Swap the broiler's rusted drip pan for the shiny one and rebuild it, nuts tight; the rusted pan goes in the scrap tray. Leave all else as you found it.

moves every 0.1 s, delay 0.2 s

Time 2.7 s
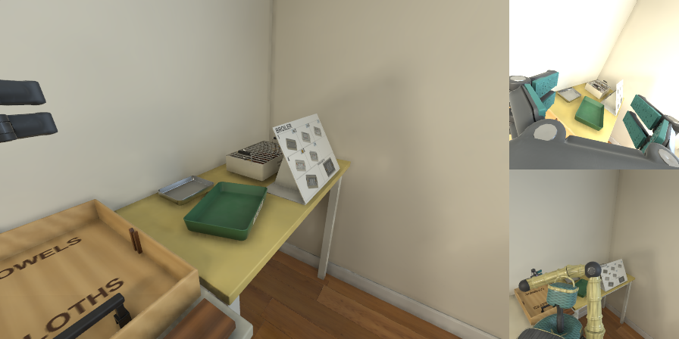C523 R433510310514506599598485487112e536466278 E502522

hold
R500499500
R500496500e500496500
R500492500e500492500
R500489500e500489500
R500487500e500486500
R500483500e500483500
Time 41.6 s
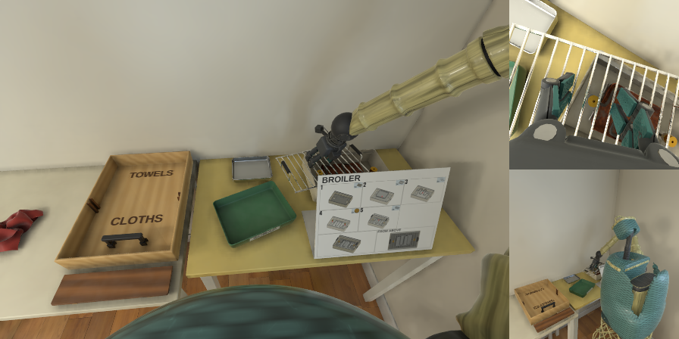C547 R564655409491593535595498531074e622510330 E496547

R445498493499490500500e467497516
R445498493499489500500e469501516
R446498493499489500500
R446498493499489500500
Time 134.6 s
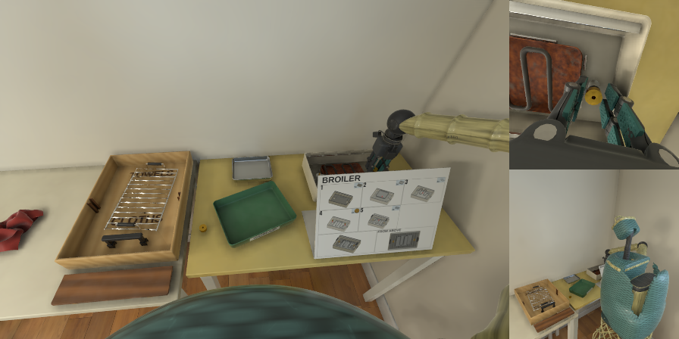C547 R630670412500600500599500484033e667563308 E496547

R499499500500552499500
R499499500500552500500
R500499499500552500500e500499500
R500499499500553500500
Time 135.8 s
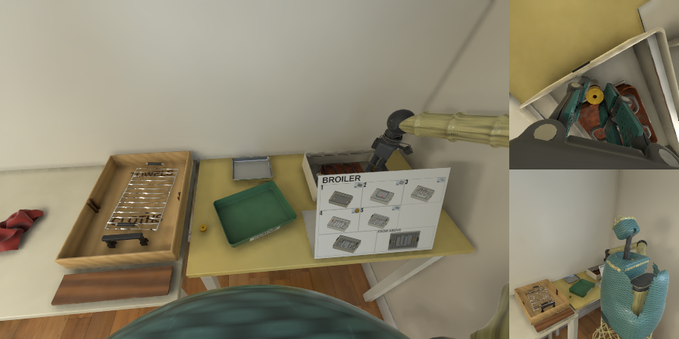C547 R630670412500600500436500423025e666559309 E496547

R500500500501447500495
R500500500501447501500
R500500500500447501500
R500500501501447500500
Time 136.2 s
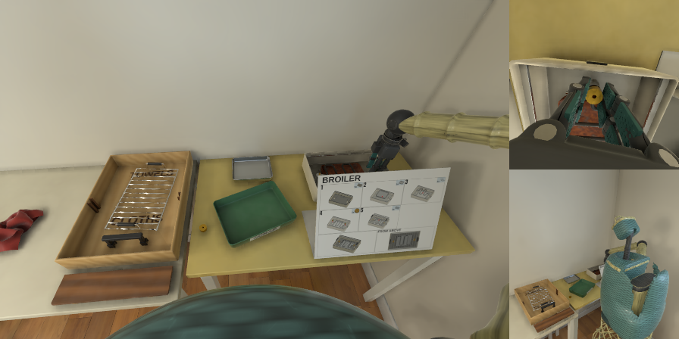C547 R631670411500600500499500400025e666560309 E496547

R500500501501447500500
R500500500501447500500e503507497
R500500500501447501500
R500500500500447501500
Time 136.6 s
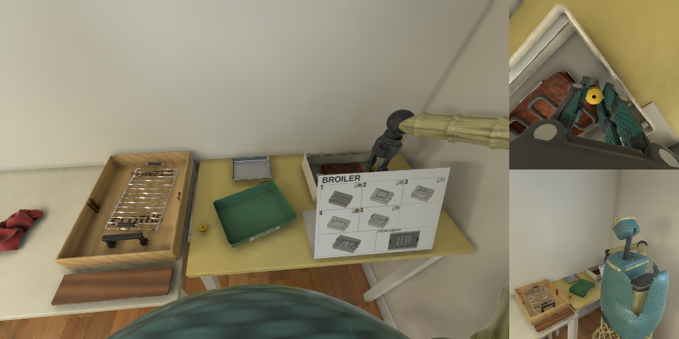C547 R630670412500600500570500429025e666561309 E496547

R500499501500447500500
R500499501500447500500
R500500501500448501500
R500499500500448501500
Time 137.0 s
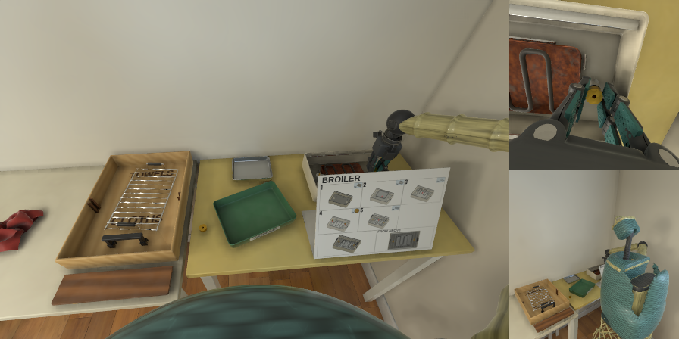C547 R630670411500600500600500499025e667563308 E496547

R500499500500448501500
R499499500500447501500
R499499500501447501500
R499499500501448500500e502506498
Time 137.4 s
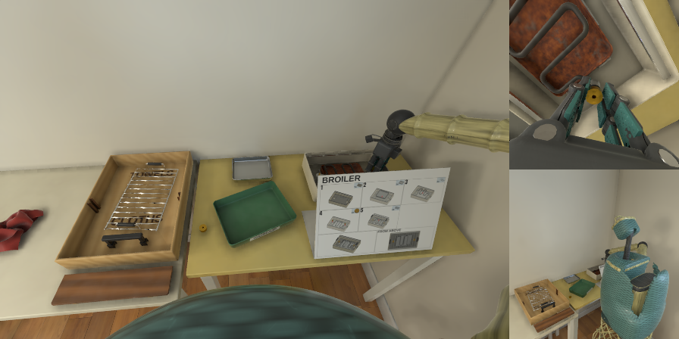C547 R631670411500600500572500570025e667564308 E496547

R499499500500448500500
R499499500500447500500
R499499500500447501500
R499499500500448501500
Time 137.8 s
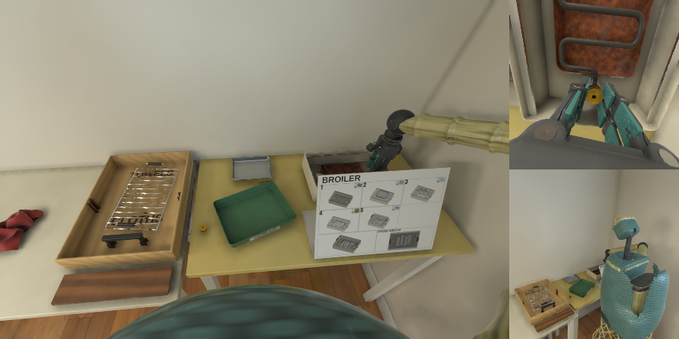C547 R631670411500600500502500600025e668565307 E496547

R500499500501448500500
R500499500501448500500
R500499500500448501500
R500499500500450501500
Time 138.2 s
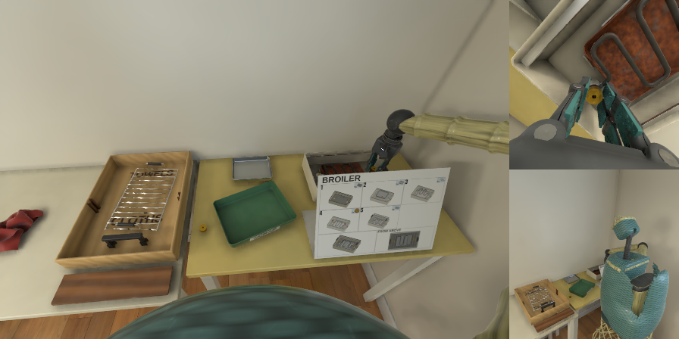C547 R631670412500600500430500572025e668566307 E496547

R500499500501453500500
R500499500501467500500
R500499500500485500500
hold
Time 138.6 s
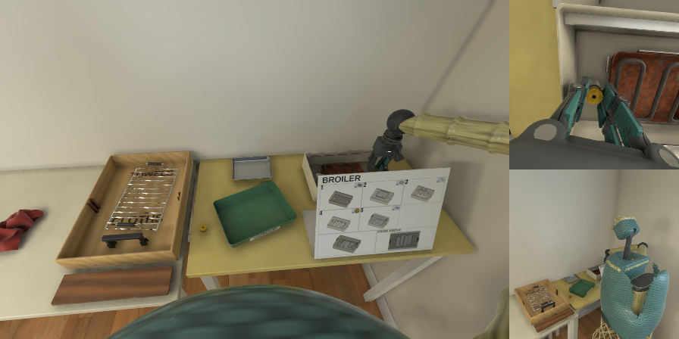C547 R631670412500600500400500506025e668566307 E496547

hold
R500499500500519500510e501503499
R500499500500537500508
R500499500500547500500
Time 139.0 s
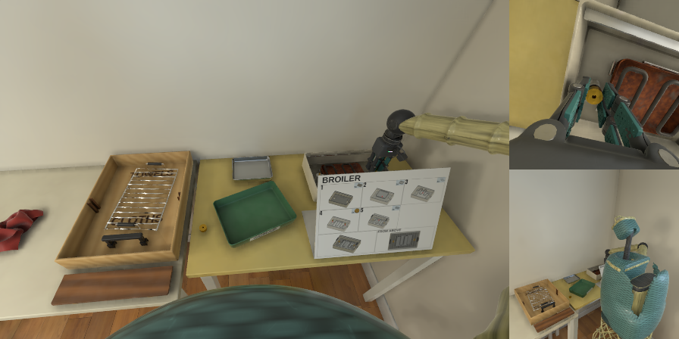C547 R630670412500600500400500492025e668566307 E496547

R499499499500551500500
R499499499500551499500
R499499499500551499500
R499499500500552500500
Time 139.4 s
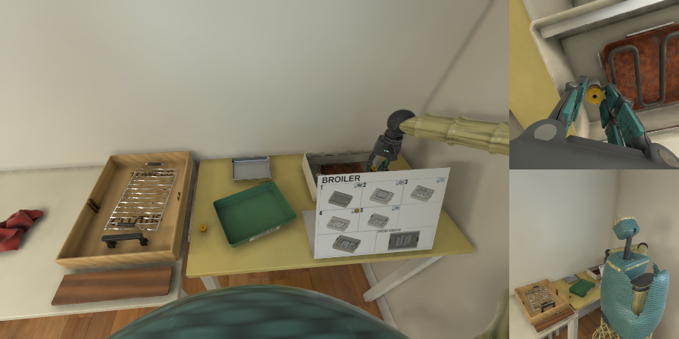C547 R631670412500600500415500553033e668566307 E496547

R499500500500552500500e500501500
R499500500500552500500
R499500499500551500500
R499499500500552500500
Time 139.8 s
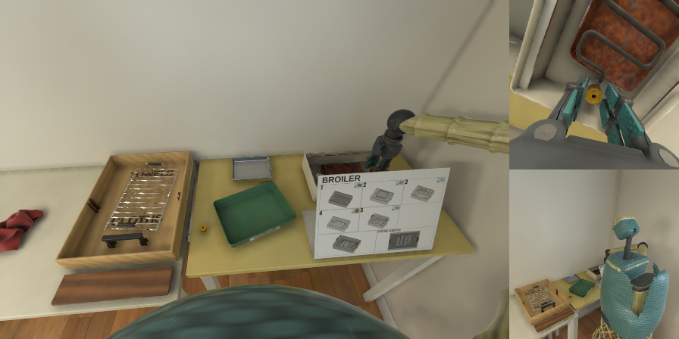C547 R631670412500600500477500597033e668565307 E496547

R499499499499552500500
R499498500500551500500
R499499500500551499500
R500500499500552499500e500499500
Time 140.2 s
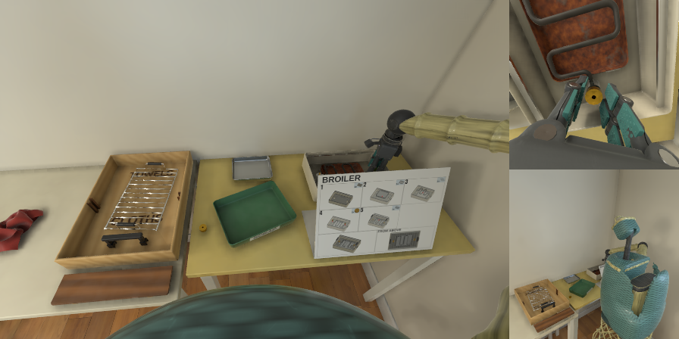C547 R631670412500600500552500586033e667564307 E496547

R500499500500552500500
R499499500500551500500
R499500500500552500500
R499499499500552500500
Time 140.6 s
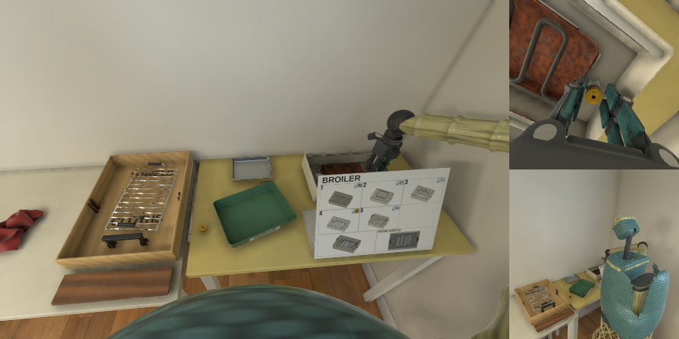C547 R631670412500600500597500525033e667564308 E496547

R499499499499552500500e500498499
R499499500499551499500
R500499500500551499500
R499499500500552499500
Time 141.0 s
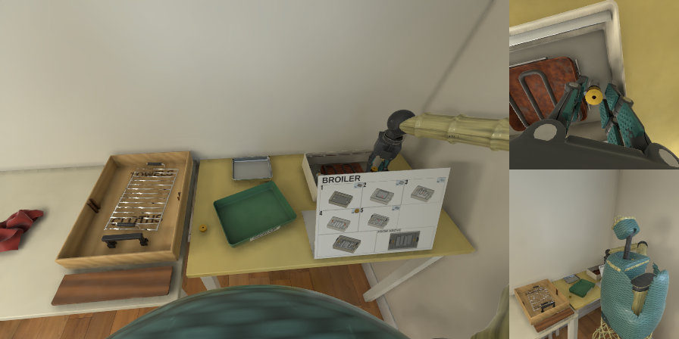C547 R630670412499600500587501450033e667562308 E496547

R499499499500552500500e500499500
R499499500500551500500
R499500500500548500500
R499500500500541499487
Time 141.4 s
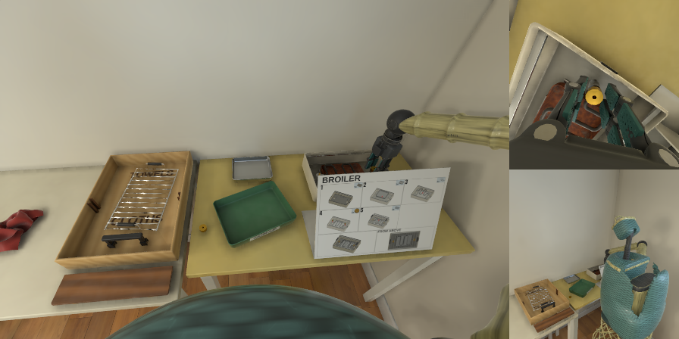C547 R631670412500600500527500404033e666561309 E496547

R499499500500511500500
R499498500500477500500
R500498500500457500500
R500498500500450500500
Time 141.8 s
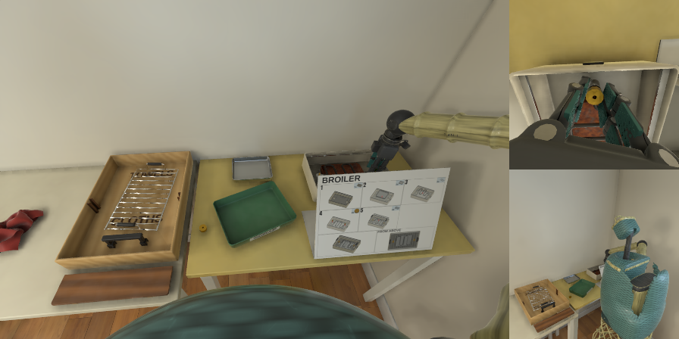C547 R630671411500600500478500402025e666560309 E496547

R500498500500448500500e502505498
R500498500500448500500
R500498500500448500500
R500498500500448500500
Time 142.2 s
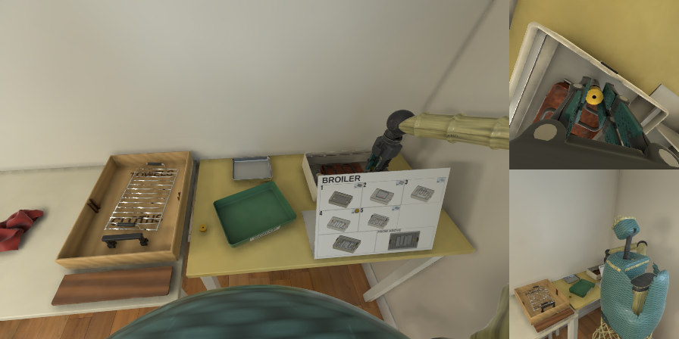C547 R630671411500600500545500411024e666561309 E496547

R500497501500448501500
R500497501500447501500
R500497501501447501500
R500497500501448501500
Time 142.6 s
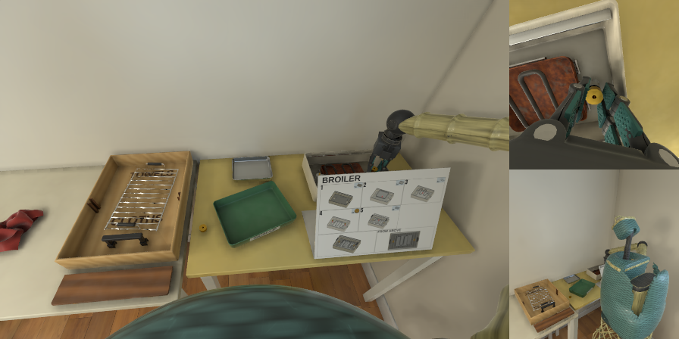C547 R630670411500600500595500467024e667562308 E496547

R499497500501448500500e503505496
R499497500501448501500
R499497500501448501500
R499496500500448500500
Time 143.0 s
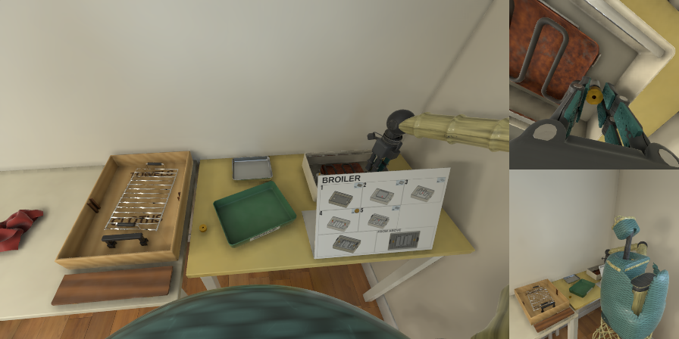C547 R630670411500600500590500544024e667564308 E496547

R499496500500448500500
R499496500500448501500
R499496500500449501500
R499496500500449501500
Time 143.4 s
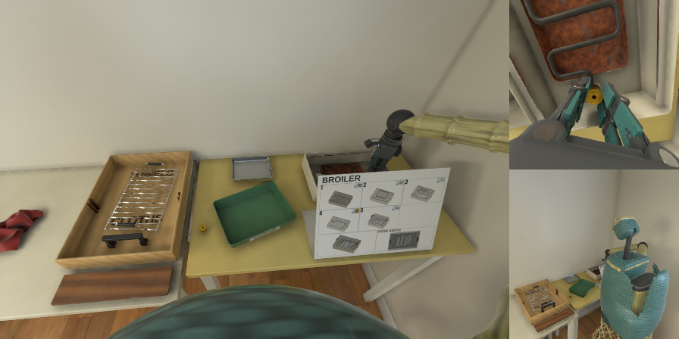C547 R630670411500600500534500594024e667565307 E496547

R499496500500448500500
R499498500501448500500e502506498
R499500500500448500500
R500500499500448501500
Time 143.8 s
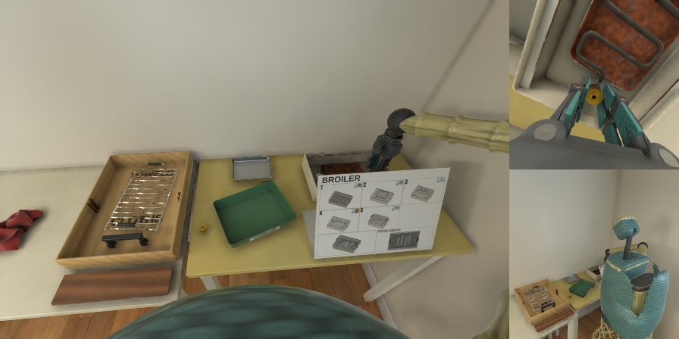C547 R630669412500600500459500591024e668565307 E496547

R499499500500448501500
R499498499500451500500
R499498499501456500500
R499499500501471500500
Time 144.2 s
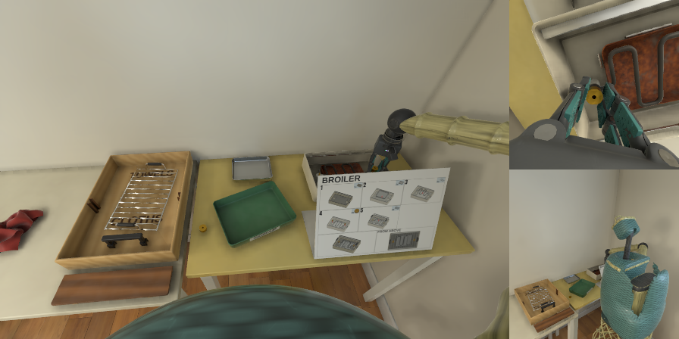C547 R631670412500600500411500545024e668567306 E496547

R500500500500488500500
hold
hold
R499487500
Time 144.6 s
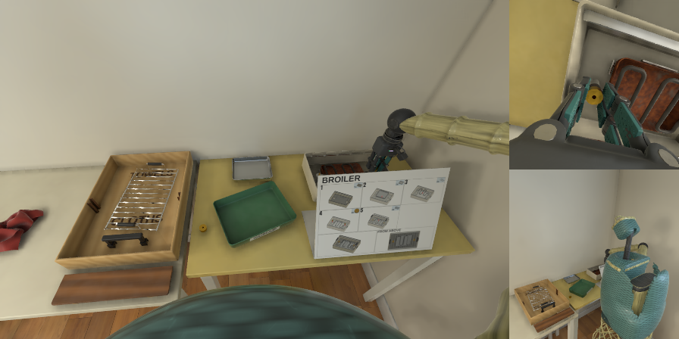C547 R630669412500600500400500493024e668567306 E496547

R500477501
R499478506
R498487509
R498494508
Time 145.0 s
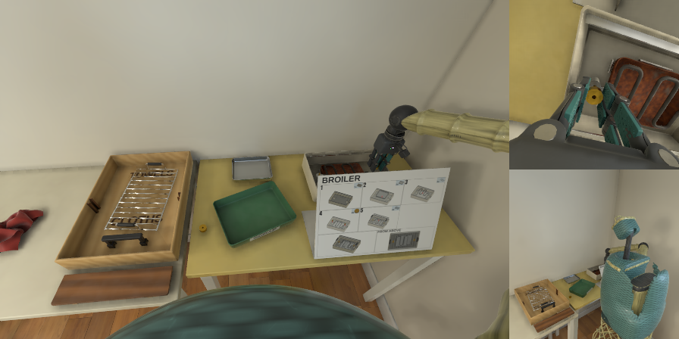C547 R631665412500600500400500493024e669565305 E496547

hold
hold
R500498499
hold
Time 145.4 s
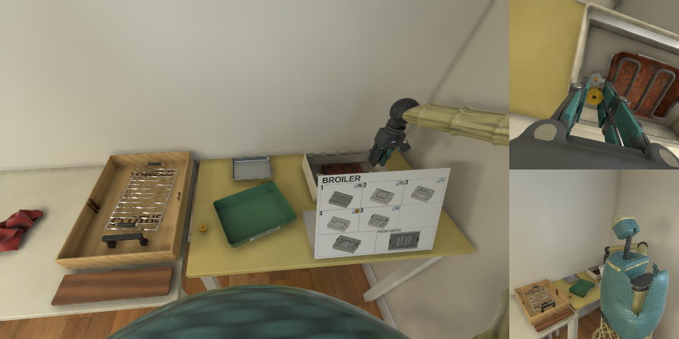C547 R630662415500600500400500493024e668564307 E496547

hold
hold
hold
R498487499
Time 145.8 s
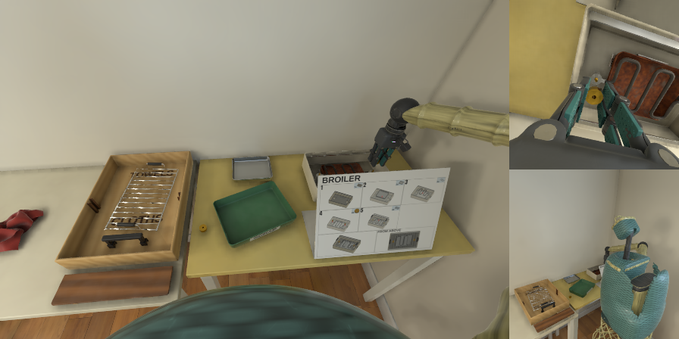C547 R631661415500600500400500493024e668564307 E496547

R495476499500501500500
R484473498500504500500
R473479497500508500500
R460489497500511499500
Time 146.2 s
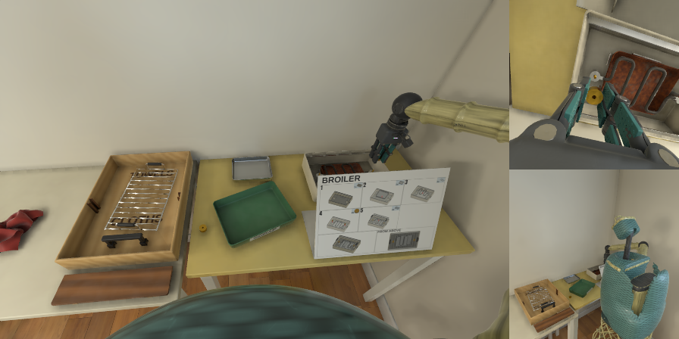C547 R629655415500600500400500494024e668563306 E496547

R450499495499514500500e490497515
R446504494499515500500e488500518
R447505494500515500500e486496519
R447504494500515500500e484496521
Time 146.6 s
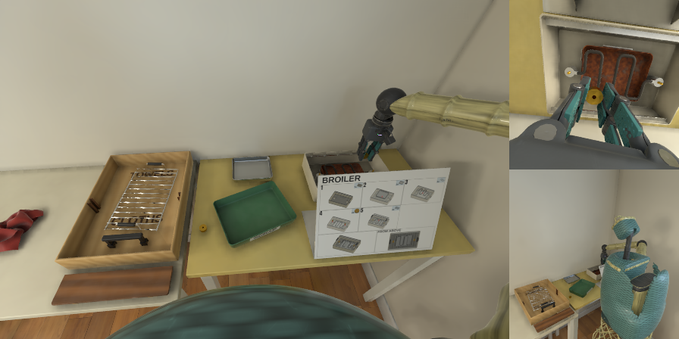C547 R612652413500600500401500512024e665560309 E496547

R447503494500515501500e483495521
R446504494500515501500e481496523
R447504494500515500500
R447504494500515500500
